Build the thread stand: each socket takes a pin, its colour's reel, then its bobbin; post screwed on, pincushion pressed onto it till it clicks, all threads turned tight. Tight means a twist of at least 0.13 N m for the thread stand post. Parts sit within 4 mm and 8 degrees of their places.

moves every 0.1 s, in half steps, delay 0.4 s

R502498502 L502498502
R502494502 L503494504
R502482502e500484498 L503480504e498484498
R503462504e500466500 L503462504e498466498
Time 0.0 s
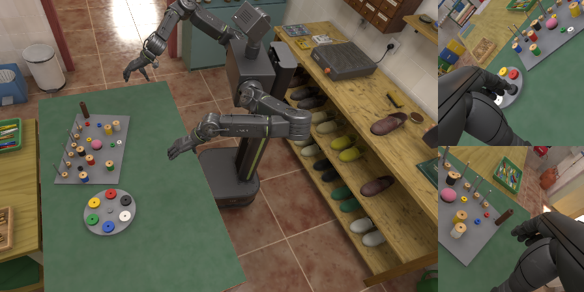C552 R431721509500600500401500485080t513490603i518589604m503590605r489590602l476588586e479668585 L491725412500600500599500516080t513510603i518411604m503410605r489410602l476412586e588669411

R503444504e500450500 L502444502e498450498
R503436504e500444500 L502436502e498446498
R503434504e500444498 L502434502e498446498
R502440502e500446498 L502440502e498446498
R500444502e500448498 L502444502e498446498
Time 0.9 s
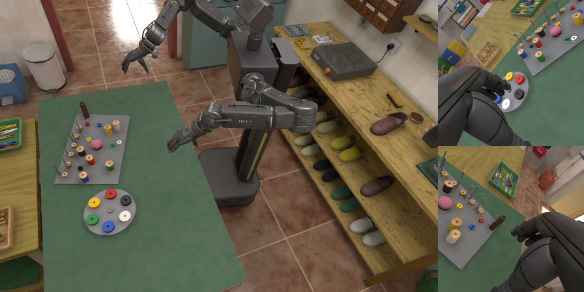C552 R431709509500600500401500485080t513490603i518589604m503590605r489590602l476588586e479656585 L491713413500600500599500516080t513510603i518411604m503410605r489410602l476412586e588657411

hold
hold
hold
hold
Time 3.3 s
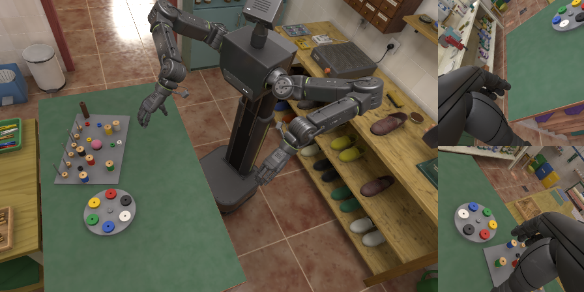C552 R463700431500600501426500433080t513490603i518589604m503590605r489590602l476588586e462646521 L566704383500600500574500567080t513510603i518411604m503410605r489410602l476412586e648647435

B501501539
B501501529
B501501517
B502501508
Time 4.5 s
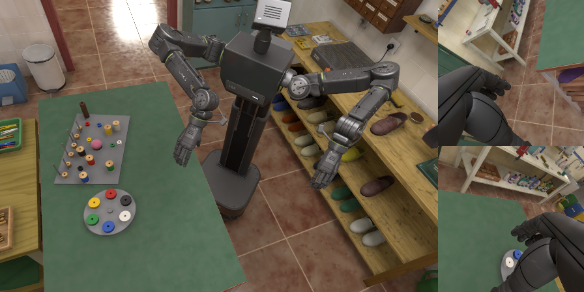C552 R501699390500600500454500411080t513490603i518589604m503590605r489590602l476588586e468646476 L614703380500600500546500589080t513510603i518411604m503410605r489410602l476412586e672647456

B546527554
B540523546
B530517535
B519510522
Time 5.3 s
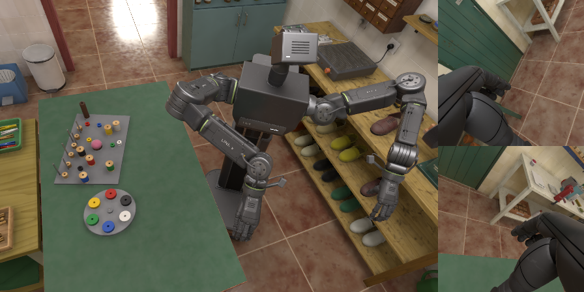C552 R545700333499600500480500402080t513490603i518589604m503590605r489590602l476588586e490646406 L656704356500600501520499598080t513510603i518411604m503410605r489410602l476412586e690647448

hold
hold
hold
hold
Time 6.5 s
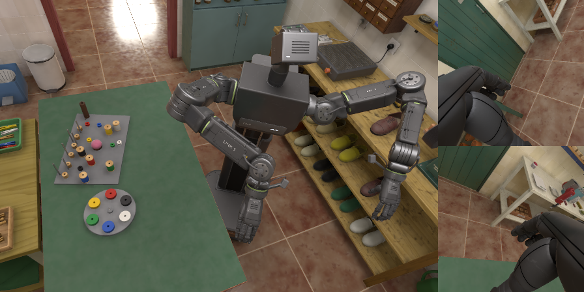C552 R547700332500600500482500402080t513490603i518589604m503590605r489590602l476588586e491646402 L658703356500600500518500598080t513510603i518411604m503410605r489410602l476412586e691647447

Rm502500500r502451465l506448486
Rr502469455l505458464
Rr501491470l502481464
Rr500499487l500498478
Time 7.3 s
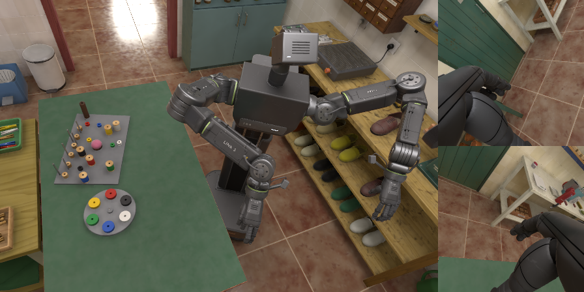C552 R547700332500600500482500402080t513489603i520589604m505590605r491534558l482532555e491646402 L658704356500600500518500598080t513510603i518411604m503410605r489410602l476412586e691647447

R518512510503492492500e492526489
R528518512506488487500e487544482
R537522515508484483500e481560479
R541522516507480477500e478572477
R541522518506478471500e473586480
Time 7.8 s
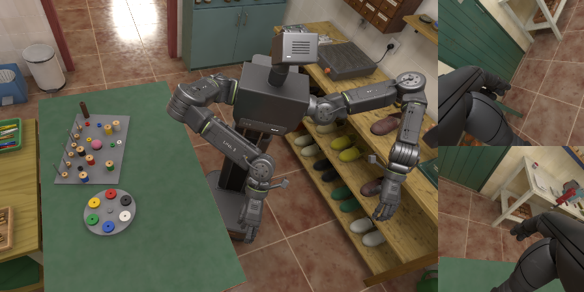C552 R547700332500600500483500402080t513489603i520589604m505590605r492534555l482533550e491646402 L658704356500600500518500598080t513510603i518411604m503410605r489410602l476412586e691647447

R539520519507478467500e469602482
R528516514505480463500e464618489
R511512508502484459500e463626497
R488510502500490456500e459638510 Le502508498
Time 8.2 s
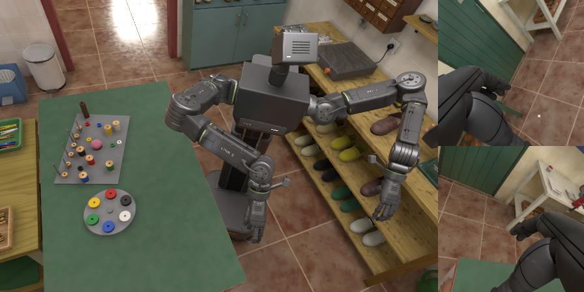C552 R554703334509599505491505401080t513489603i520589604m505590605r492534555l482533550e488655399 L658704356500600500518500598080t513510603i518411604m503410605r489410602l476412586e691647447

R463512493497496454500e457644524
R434516487496504456500e457650541
R398526482492512461500e458650559
R364540481491520465500e459648577
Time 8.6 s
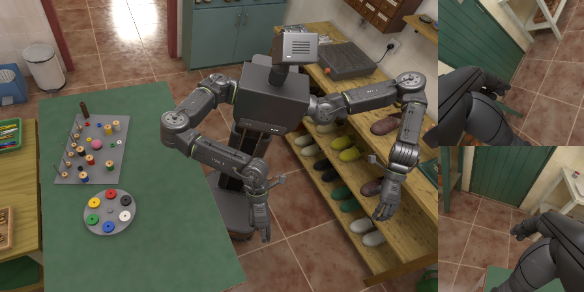C552 R560706336529595510505509401080t513489603i520589604m506590605r492534555l482533550e483673397 L658704356500600500518500598080t513510603i518411604m503410605r489410602l476412586e691647447

R330556486490530473500e461642595
R301572496491538481500e461630611
R278586516493544491500e465614624
R261596537494546503500e467596636
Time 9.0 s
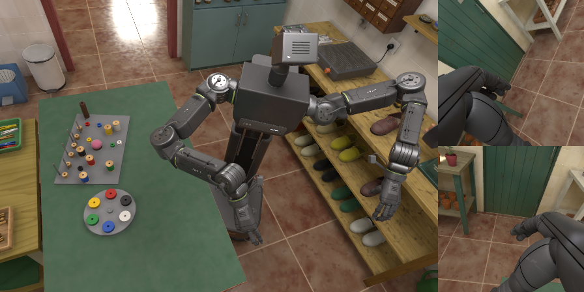C552 R554708334550586509508505400080t513489603i520589604m506590605r492534555l482533550e475698403 L658703356500600500518500598080t513510603i518411604m503410605r489410602l476412586e692647447

R252598562498548512500e470576642
R250594587501548522500e472556645
R255584608504548530500e474538643
R265570625507544537500e476518639
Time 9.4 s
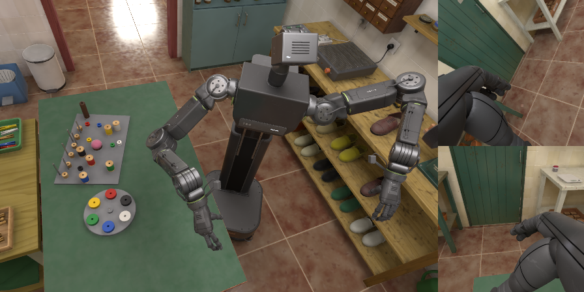C552 R521719332563577491487499401080t513489603i520589604m506590605r492534555l482533550e468721421 L658704356500600500518500598080t513510603i518411604m503410605r489410602l476412586e692648447

R281550635512540543500e478502630
R302530640515534546500e481488618
R324510637517530546500
R347496629516526544500
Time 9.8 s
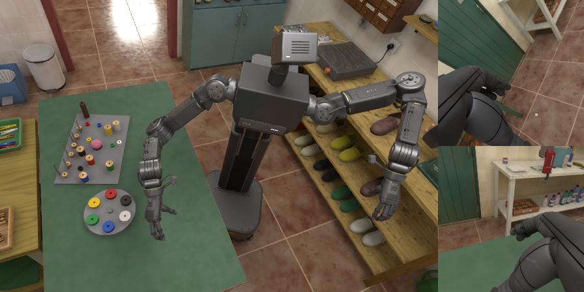C552 R478735344551582474461496408080t513489603i520589604m506590605r492534555l482533550e464732446 L658703356500600500518500598080t513510603i518411604m503410605r489410602l476412586e692647447

R369482618516520542500
R392474603516516538500e488466568
R414470587515512534500e488466554
R433470568512510529500e490470544
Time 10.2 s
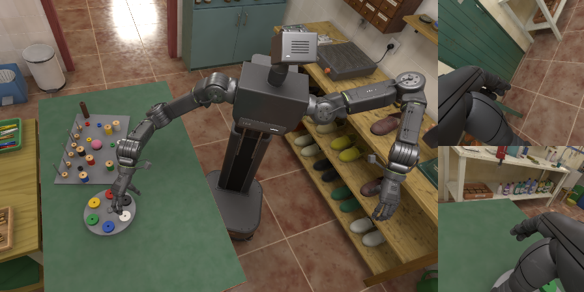C552 R442743368523593472443490418080t513489603i520589604m506590605r492534555l482533550e461732468 L658703356500600500518500598080t513510603i518411604m503410605r489410602l476412586e692647447

R453474551509508523500e492476531
R469480535506504515500
hold
R493496509503500504500
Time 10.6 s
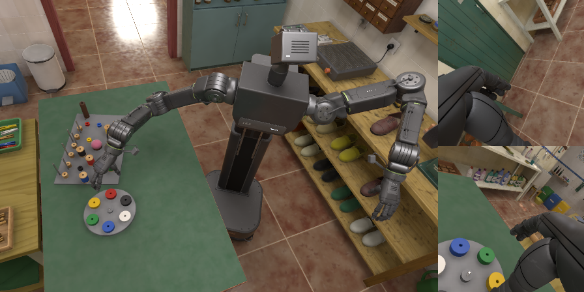C552 R420740387499598479438483424080t513489603i520589604m506590605r492534555l482533550e459726481 L658703356500600500518500598080t513510603i518411604m503410605r489410602l476412586e692647447

hold
hold
hold
R502498502
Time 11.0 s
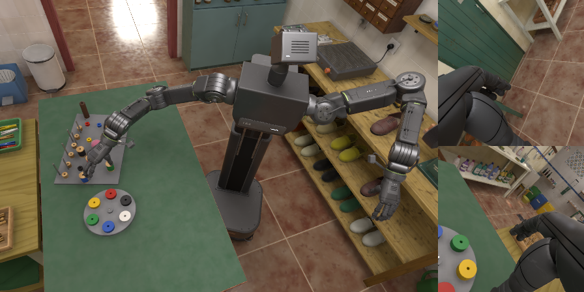C552 R414736394488598484437480425080t513489603i520589604m506590605r492534555l482533550e458723485 L658703356500600500518500598080t513510603i518411604m503410605r489410602l476412586e692648447

hold
R493502505500502500500t500505501i500492501m500494500
R478508513t500511501i500486501m500489500
R455518527500504500500t500511501i500487500m500488500
R435526540500506500500t500512500i500489500m500488500
R416534550500508500500t500512500i500488500m500488500
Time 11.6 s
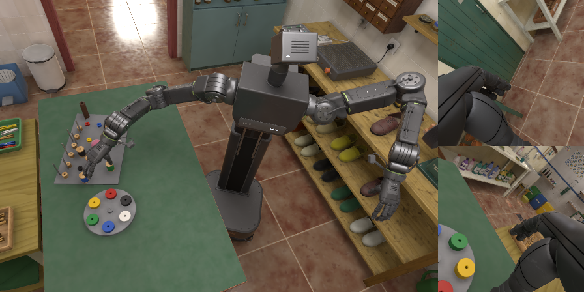C552 R413736394487598485438480425080t513490603i520588604m506589605r492534555l482533550e458723485 L658703356500600500518500598080t513510603i518411604m503410605r489410602l476412586e692648447

R405540556500508500500t500512500i500488500m500488500
R399542559500510500500t500512500i500488500m500488500
R397542559500510500500t500511500i500488500m500488500
R397540559500510502500t500510500i500495500m500488500
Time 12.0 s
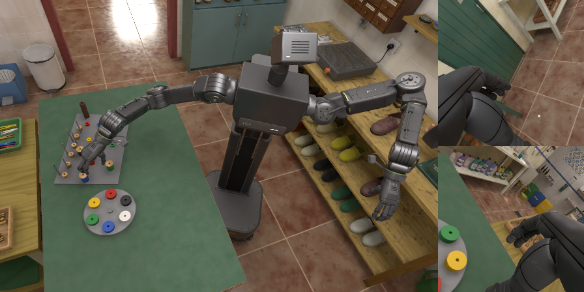C552 R405739399487598485436480426056t513504605i520571605m505574605r492534555l482533550e458724486 L658703356500600500518500598080t513510603i518411604m503410605r489410602l476412586e692648447

R397540559500510502500t500510500i500494500m500495500
R401540557500510502500t500504500i500497500m500495500
R407538554500508502500t500504500
R420532546500508502500t500507498i500495499m500494498
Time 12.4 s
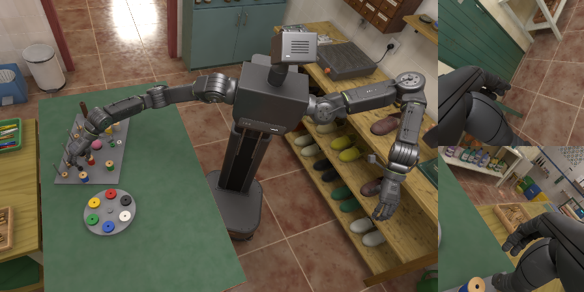C552 R390746407487598486432481429030t513517605i520558606m505561605r492534555l482533550e458723486 L658703356500600500518500598080t513510603i518411604m503410605r489410602l476412586e692648447

R439522537t500502500i500499500m500499500
R461514524i500501500m500501500
R482504513500502502500
R493500505
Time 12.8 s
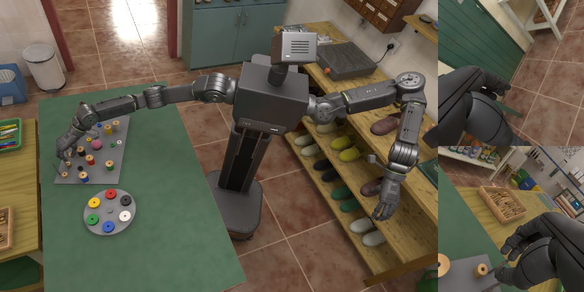C552 R371754418487598486428481433014t513525605i520552605m505552605r492534555l482533550e455720482 L658703356500600500518500598080t513510603i518411604m503410605r489410602l476412586e692648447

hold
hold
R502498502
R500506500
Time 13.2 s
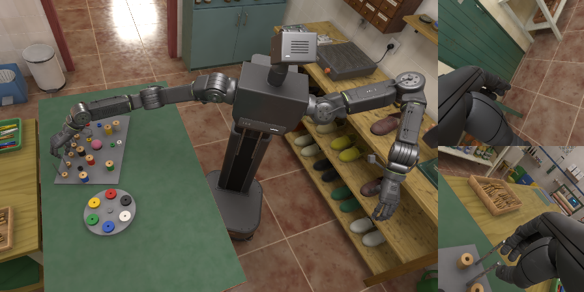C552 R365757422486598486427481434013t513527605i520552605m505552605r492534555l482533550e453718478 L658703356500600500518500598080t513510603i518411604m503410605r489410602l476412586e692648447

R499518496500500502500
R497528494
R499532496
R500526500
hold
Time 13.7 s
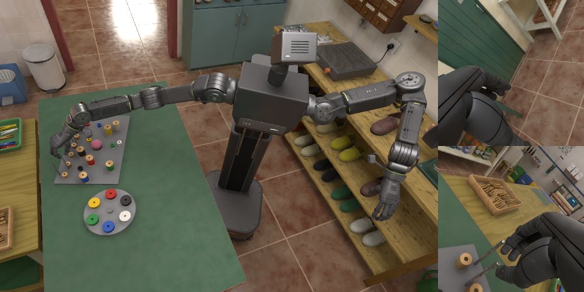C552 R364757422486598487427480434013t513527605i520552605m505552605r492534555l482533550e453718478 L658703356500600500518500598080t513510603i518411604m503410605r489410602l476412586e692648447

R500504502
hold
hold
R502498502
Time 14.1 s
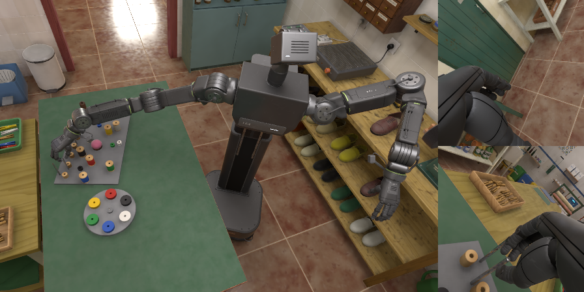C552 R364762421485598487427480434013t513527605i520552605m505552605r492534555l482533550e453719475 L658703356500600500518500598080t513510603i518411604m503410605r489410602l476412586e692648447

Rt500506500i500495500m500495500
hold
Rt500506500i500495500m500495500
Rt500506500i500495500m500495500
Ri500495500m500495500
Rt500502499i500499499m500500499
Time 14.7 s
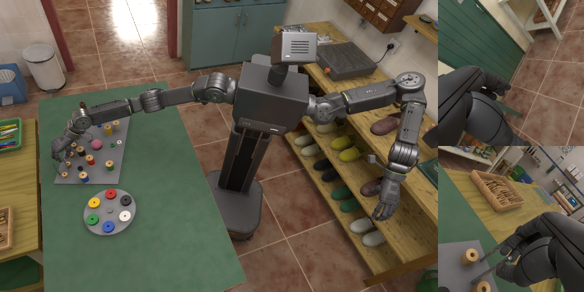C552 R364763421485598487427480434008t513529605i520550606m506550605r492534555l482533550e453719475 L658703356500600500518500598080t513510603i518411604m503410605r489410602l476412586e692648447

Rr500500499
Rl500500499
hold
hold
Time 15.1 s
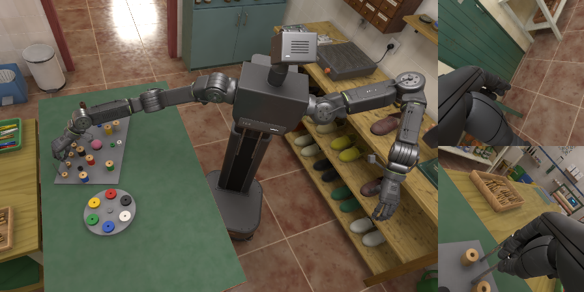C552 R364763421485598487427480434000t513534605i520545606m506545606r492534555l482533550e453719475 L658703356500600500518500598080t513510603i518411604m503410605r489410602l476412586e692648447

hold
hold
hold
R503496504
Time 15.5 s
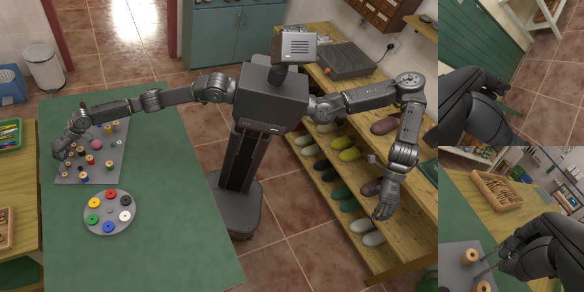C552 R364763421485598487427480434000t513534604i520546605m506546605r492534554l482533549e453719475 L658703356500600500518500598080t513510603i518411604m503410605r489410602l476412586e692648447

hold
hold
hold
R502476500500498500500
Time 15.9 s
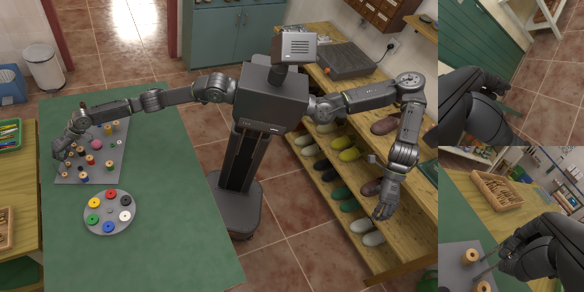C552 R364763421485598487427480434000t513534604i520546605m506547605r492534554l482533549e453719475 L658703356500600500518500598080t513510603i518411604m503410605r489410602l476412586e692648447

R504454497500496500500
R514424486500492500500e489472522
R530410469500486500500
R552418442502484498500
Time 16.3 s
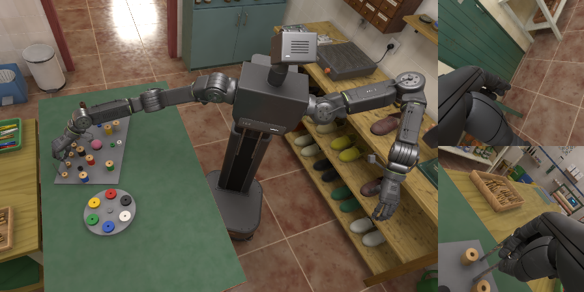C552 R364763422485598487427480434000t513534604i520546605m506547605r492534554l482533549e453719475 L658703356500600500518500598080t513510603i518411604m503410605r489410602l476412586e692648447

R571442421502482498500
R583470405502484498500
R588488398500484498500
R590496398500484498500
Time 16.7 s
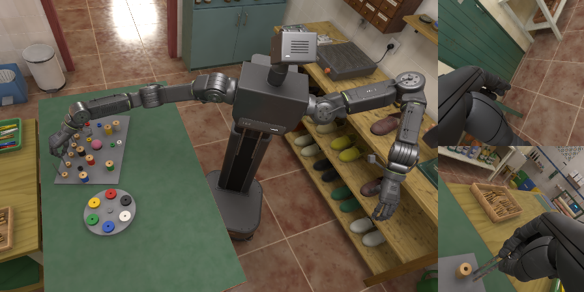C552 R366752419485598486430480431000t513534604i520546605m506546605r492534554l482533549e452716478 L658703356500600500518500598080t513510603i518411604m503410605r489410602l476412586e692647447

R592498398498484498500
R592498398500484498500
R592500396500484498500
R592502396500484498500
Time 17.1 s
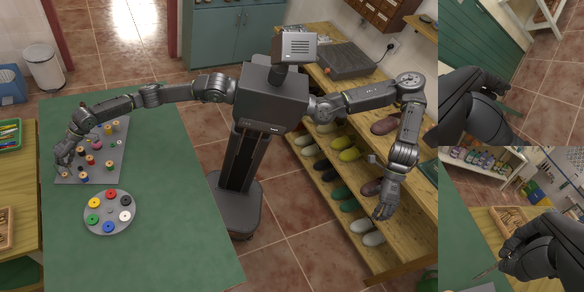C552 R378745404487598487437482425000t513534604i520546605m506546605r492534554l482533549e452715478 L658703356500600500518500598080t513510603i518411604m503410605r489410602l476412586e692647447

R592504396498484498500
R592508396498484498500
R590512398500482498500
R585520405500482500500
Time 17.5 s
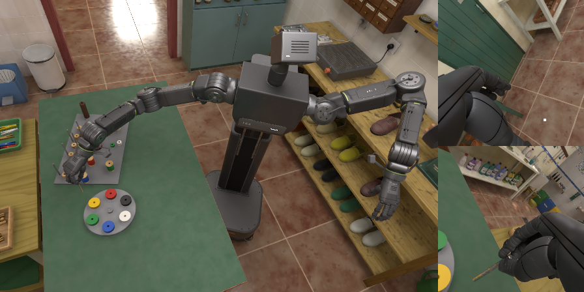C552 R395745384489598486445483419000t513534604i520546605m506546605r492534554l482533549e451716473 L658703356500600500518500598080t513510603i518411604m503410605r489410602l476412586e692647447

R577528414500484500500
R557536435498486500500
R538536458498490498500
R519526481
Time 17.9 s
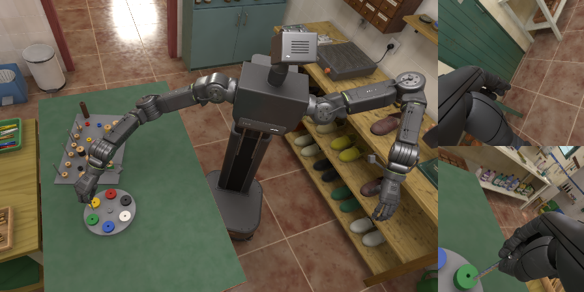C552 R411747366491599486452483414000t513534604i520546605m506547605r492534554l482533549e451718463 L658703356500600500518500598080t513510603i518411604m503410605r489410602l476412586e692647447

hold
R502502500500498500500
R500500502
hold
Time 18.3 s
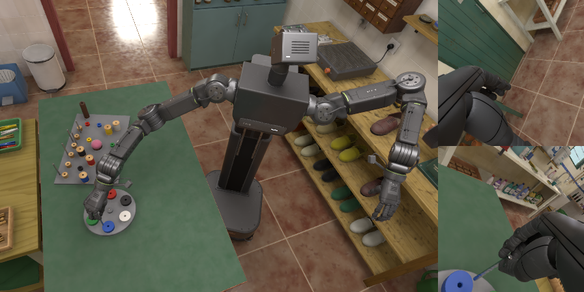C552 R420753355493599485459483410000t513534604i520546605m506547605r492534554l482533549e455723454 L658704356500600500518500598080t513510603i518411604m503410605r489410602l476412586e692647447

R501500504
R507506509
R514512514
R514516514
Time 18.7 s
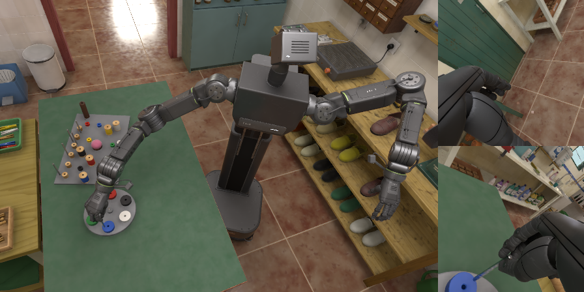C552 R420754354493599485460483410000t513534604i520546605m506547605r492534554l482533549e455724453 L658703356500600500518500598080t513510603i518411604m503410605r489410602l476412586e692647447

R510514511
R505512505
R502512502502500500500
hold
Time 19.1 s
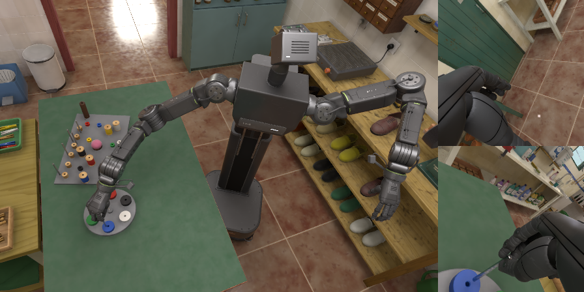C552 R421755355493599485460483410000t513534604i520546605m506547605r492534554l482533549e456724454 L658703356500600500518500598080t513510603i518411604m503410605r489410602l476412586e692647447

hold
hold
hold
hold
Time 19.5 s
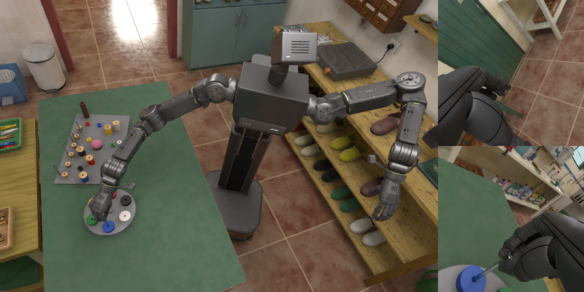C552 R422758356493599485460484410000t513534604i520546605m506546605r492534554l482533549e456725455 L658703356500600500518500598080t513510603i518411604m503410605r489410602l476412586e692647447

hold
R498502502
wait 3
R503500504
R503500508t500499500i500501500m500501500
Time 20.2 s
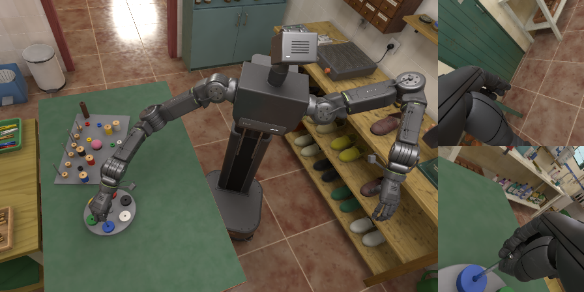C552 R422758356493599486460484410000t513534604i520546605m506546605r492534554l482533549e456725455 L658703356500600500518500598080t513510603i518411604m503410605r489410602l476412586e692647447

R503500510t500495500i500504500m500504500
R503498510t500493500i500505500m500505500r500500501l500500501
R503494506t500494500m500504501
R501488504
R500478502498500500500
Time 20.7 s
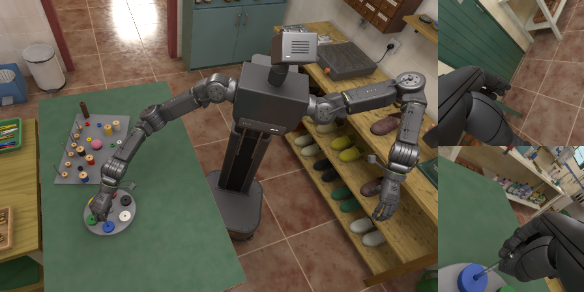C552 R423759357493599486460484410000t513534604i520547605m506547605r492534554l482533549e456725455 L658703356500600500518500598080t513510603i518411604m503410605r489410602l476412586e692647447

R501470504
R497468508
R492472513
R492482513
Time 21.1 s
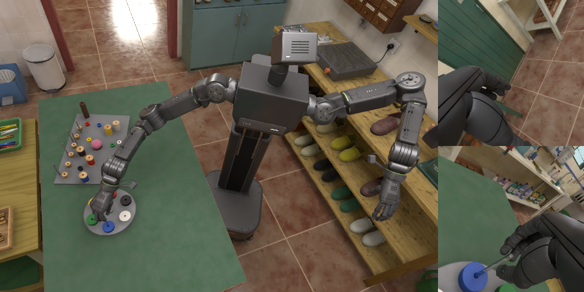C552 R423758358493599486460484410011t512527604i520551605m506552605r492534555l482533550e456725457 L658703356500600500518500598080t513510603i518411604m503410605r489410602l476412586e692647447

hold
hold
hold
R501502504
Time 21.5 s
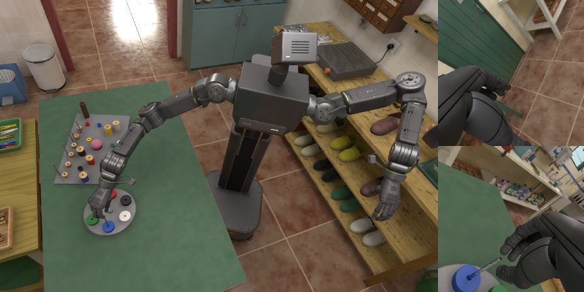C552 R422753359493599485460483410012t513527604i520552605m506552605r492534555l482533550e455723458 L658703356500600500518500598080t513510603i518411604m503410605r489410602l476412586e692647447

R501506506498500498500
R501512508
R501516506
R501522504
R500528500
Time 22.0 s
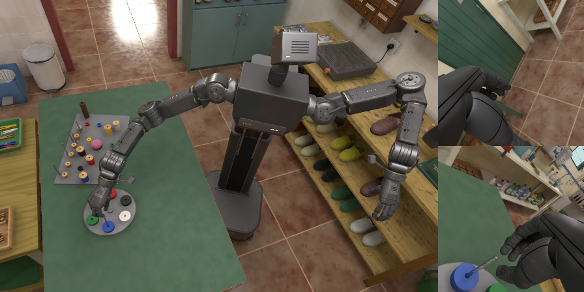C552 R422753359493599485460483410012t513527604i520552605m506552605r492534555l482533550e454723459 L658703356500600500518500598080t513510603i518411604m503410605r489410602l476412586e692647447

R500534500i500501501
R500536498
R498528500
hold
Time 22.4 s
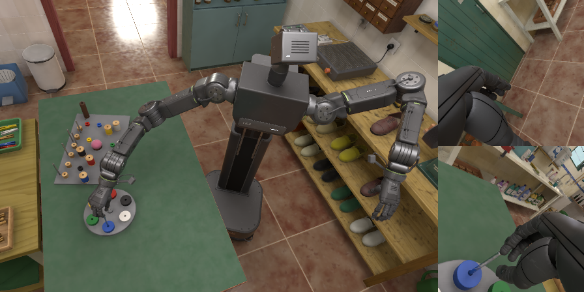C552 R422755360494598484460482410012t513527604i520551605m506552605r492534555l482533550e455724460 L658703356500600500518500598080t513510603i518411604m503410605r489410602l476412586e692647447

hold
hold
Ri499500500
R496520503
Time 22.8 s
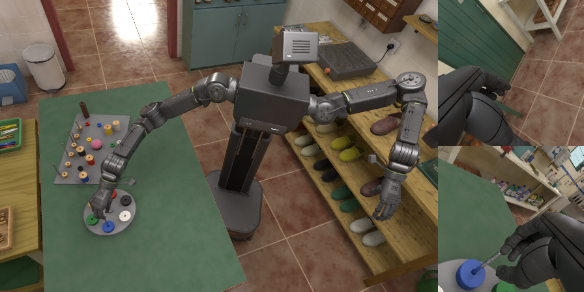C552 R422758360493598482460481410012t513527604i520552605m506552605r492534555l482533550e456725459 L659703356500600500518500598080t513510603i518411604m503410605r489410602l476412586e692647447

R497502505
R492486511504504499500
R471480535504510499500
R449476564502516502500i501500501
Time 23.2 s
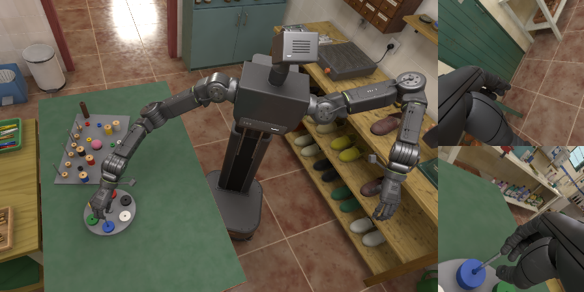C552 R422758360493598482460481410012t513527604i520552605m506552605r492534555l482533550e456725459 L658704357500600500518500598080t513510603i518411604m503410605r489410602l476412586e692647447

R432480589500520502500i501500500
R426484602498522502500
R422492604498522500500
R420496603500522500500
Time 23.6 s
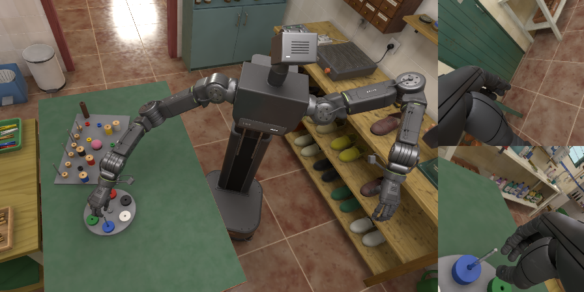C552 R420757361493598484458483411013t513527604i519553605m506552605r492534555l482533550e455724461 L658704356500600501518499598080t513510603i518411604m503410605r489410602l476412586e692648447

R418498603500522500500
R418496603500522502500
R420498604500522502500
R420498604500524502500
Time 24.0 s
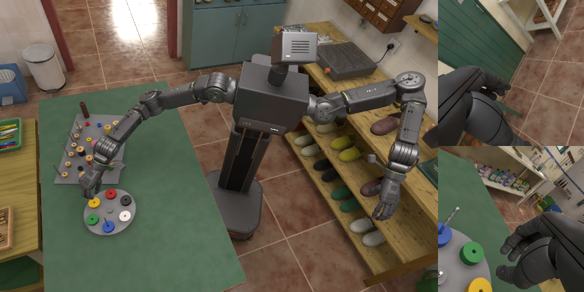C552 R406754380491598484446482418013t513527604i520553605m506552605r492534555l482533550e453720473 L658703356500600500518500598080t513510603i518411604m503410605r489410602l476412586e692647447

R420500606500524502500
R418500605500524502500
R418502605500522502500
R418502605500522502500
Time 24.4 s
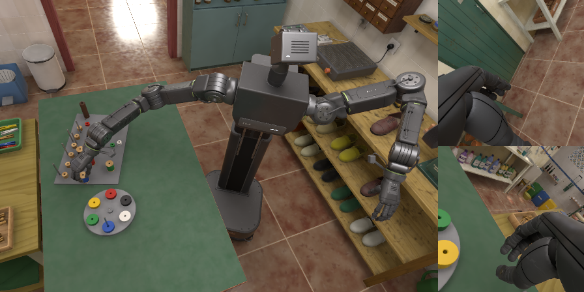C552 R392754397488598485436481425013t513527604i520553605m506552605r492534555l482533550e454719481 L658703356500600500518500598080t513510603i518411604m503410605r489410602l476412586e692647447

R420504604500522502500
R420504604500524502500
R425506600500524502500
R432506591500522500500
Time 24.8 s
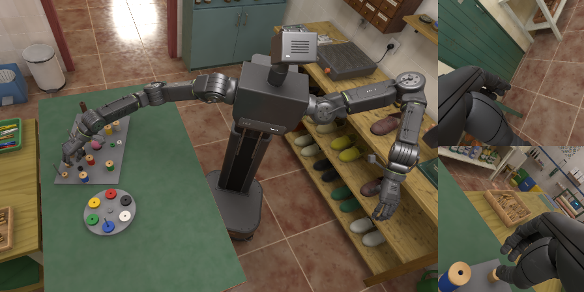C552 R378754415486598487427481434013t513527604i520553605m506552605r492534555l482533550e456719486 L658703356500600500518500598080t513510603i518411604m503410605r489410602l476412586e692647447

R446508572500518502500
R461510552500514502500
R478508529
hold
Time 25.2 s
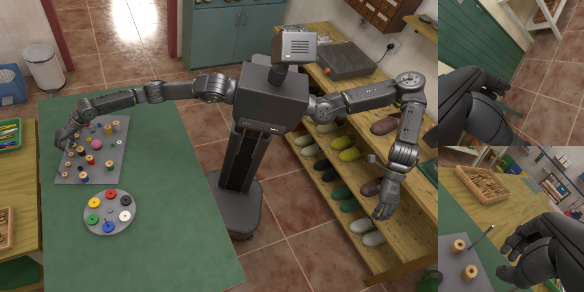C552 R366755430484598488420480443013t513527604i520553605m506552605r492534555l482533550e455717487 L658703356500600500518500598080t513510603i518411604m503410605r489410602l476412586e692647447

R499500504
hold
hold
hold
